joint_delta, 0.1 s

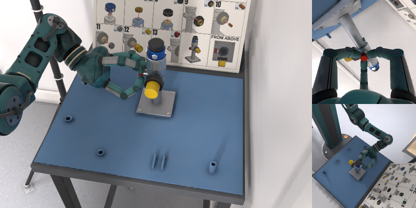R joints -4 38 54 -55 -112 63, 555 -199 101, 5 -100 0, 53 3 85, 17, tips 0 -17 137, 14 8 137, -14 8 137. Torso joints 641. Base. Camera 14 -358 613, 65 16 -74, 23 -97 -1

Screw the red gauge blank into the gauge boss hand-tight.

R501464584524552574483t500510493i487492489m514492488 B500500500
